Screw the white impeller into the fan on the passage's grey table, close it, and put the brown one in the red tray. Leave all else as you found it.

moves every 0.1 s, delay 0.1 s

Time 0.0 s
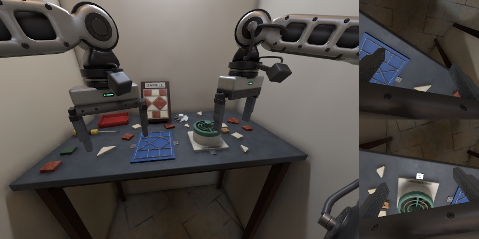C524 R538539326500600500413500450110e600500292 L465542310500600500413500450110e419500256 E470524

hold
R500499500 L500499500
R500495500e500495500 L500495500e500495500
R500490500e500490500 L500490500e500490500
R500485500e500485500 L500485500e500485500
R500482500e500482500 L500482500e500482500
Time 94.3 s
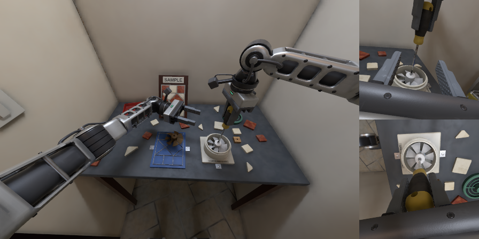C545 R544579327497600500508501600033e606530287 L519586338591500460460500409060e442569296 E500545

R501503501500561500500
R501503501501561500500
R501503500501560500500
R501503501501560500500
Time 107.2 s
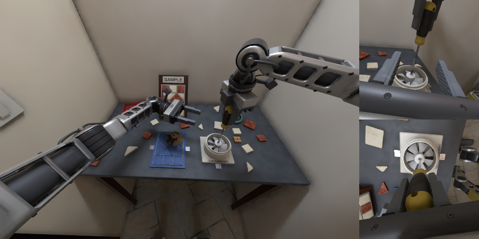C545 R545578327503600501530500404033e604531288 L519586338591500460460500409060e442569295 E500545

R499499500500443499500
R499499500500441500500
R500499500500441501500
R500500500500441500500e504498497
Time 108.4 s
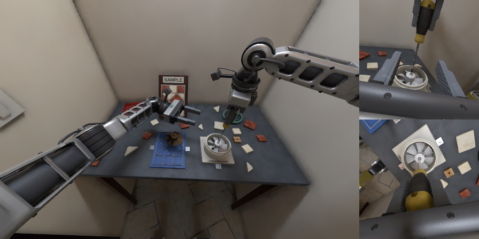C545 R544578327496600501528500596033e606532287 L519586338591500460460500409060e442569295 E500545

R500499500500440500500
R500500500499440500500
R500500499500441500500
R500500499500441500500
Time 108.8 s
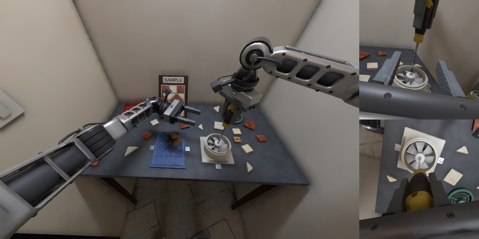C545 R544578327498600498445501583033e605532287 L519587338591500460460500409060e442569295 E500545

R500500499500440500500e498497502
R500500500500440499500
R501499501500441499500
R501500500500445500500
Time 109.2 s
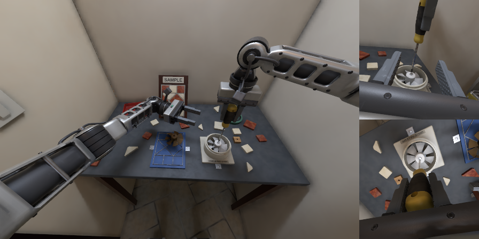C545 R544578327501600497401501511033e604532288 L519586338591500460460500409060e442569295 E500545

R501503500500465500500
R500506500500486500500
R500506500
R500505500500504500500
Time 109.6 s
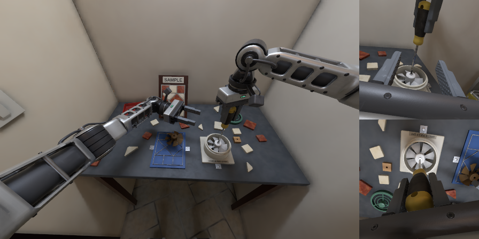C545 R544579327501600497405500469033e604533289 L519586338591500460460500409060e442569295 E500545

R501503500500525499500
R500503500500547499500
R500503500500558500500
R501503500500560500500e504499497
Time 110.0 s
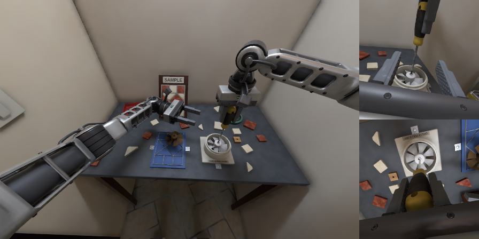C545 R544579327500600497401501513033e604533289 L519586338591500460460500409060e443569295 E500545

R501503500500560500500
R500503501500560500500
R500503501500560499500
R500503501500561500500
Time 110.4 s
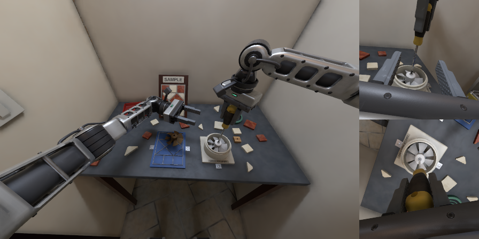C545 R544579327497600498445500584033e605532288 L519586338591500460460500409060e442569295 E500545

R501503500500561500500
R501503500500560500500
R500503501500560500500e501498499
R500503501500561499500
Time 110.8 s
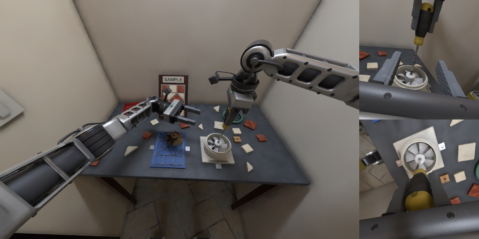C545 R544579327496600501529501596033e606533287 L519586338591500460460500409060e442569296 E500545

R501503501500561500500
R501503500501560500500
R501503500501560500500
R501503501500561500500
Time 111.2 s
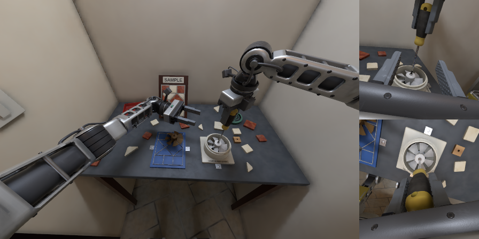C545 R544579327498600503592501540033e606533287 L519586338591500460460500409060e443569296 E500545

R501503501500561500500
R501503501500560500500e498498502
R501503500500560500500
R501503500500561499500
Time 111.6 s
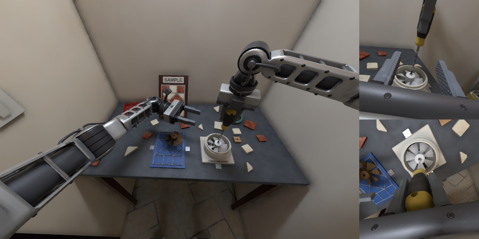C545 R545579327501600503590501456033e605533287 L519586338591500460460500409060e443569296 E500545

R501503500500561499500
R501503500500556499500
R501503500501536500500
hold
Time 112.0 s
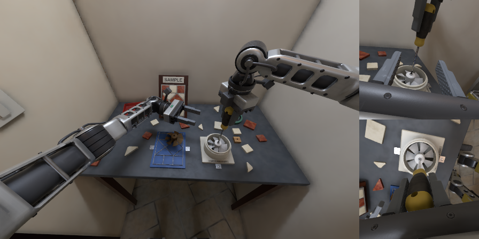C545 R545579327503600501530500404033e604533289 L519586338591500460460500409060e442569295 E500545

R501503500500503499500
R501503501500501499500
hold
hold
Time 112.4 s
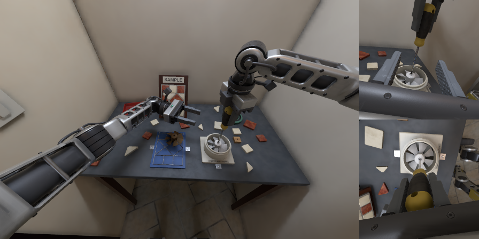C545 R545579327503600501524500403033e604533289 L519586338591500460460500409060e442569295 E500545

R501499500
R501495500500497499500
R501494500500477499500
R500496500500454500500
R499498501500443500500
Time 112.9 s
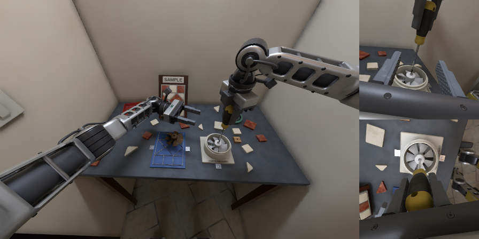C545 R545578327504600501537500407033e604532288 L519586338591500460460500409060e442569295 E500545

R499499501500441500500e504498497
R499500500500441500500
R500500500500441500500
R500500500500441500500
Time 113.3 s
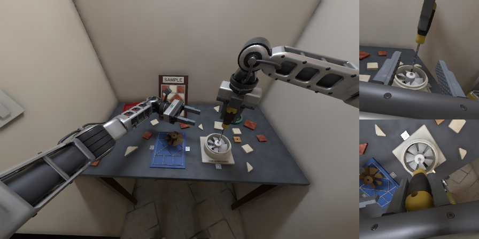C545 R545578327501600504594500466033e605532288 L519586338591500460460500409060e442569295 E500545

R499500500500440500500
R499500499500440500500
R500500500500441500500e501499499
R500500500500441500500
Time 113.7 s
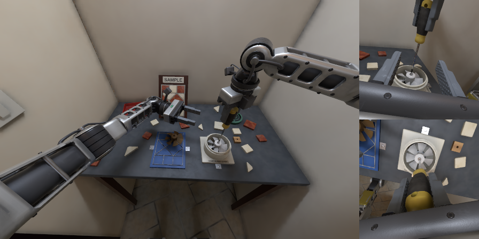C545 R544578327498600503586500551033e606533287 L519586338591500460460500409060e442569295 E500545

R500500500500441500500
R500500499499441499500
R500500499500440499500
R500500499500440500500
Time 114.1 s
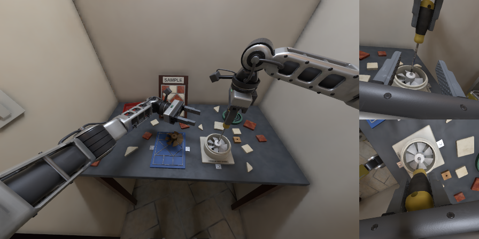C545 R544578327497600500518500598033e605533287 L519587338591500460460500409060e443569295 E500545

R500500499500441500500
R500499500500441500500e497495503
R500499500500440500500
R500499500500440499500
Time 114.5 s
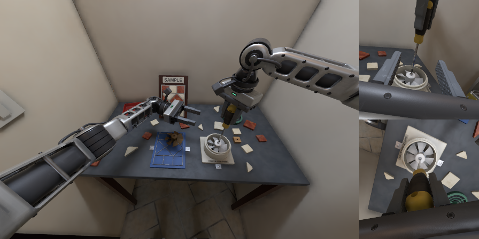C545 R544578327498600498436500577033e605533288 L519586338591500460460500409060e442569295 E500545

R500500500500441499500
R501500500499441500500
R501500500499445500500
R500503500500465500500
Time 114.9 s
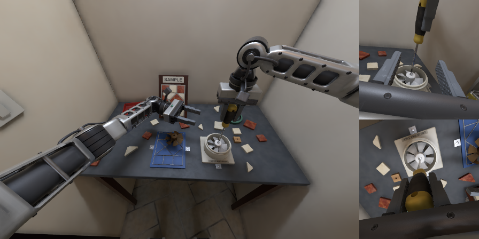C545 R545578327501600496400501501033e604532289 L519586338591500460460500409060e442569295 E500545

R500506500501486500500
R500506500
R501505500500504500500
R501504500500523499500
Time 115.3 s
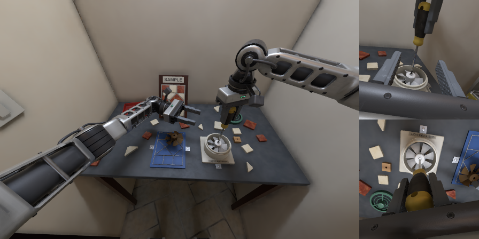C545 R544579327501600497405500469033e604533289 L519586338591500460460500409060e442569295 E500545

R500503500500543499500
R500503500500553500500
R501503500500555500500
R501503500500556500500e504497497
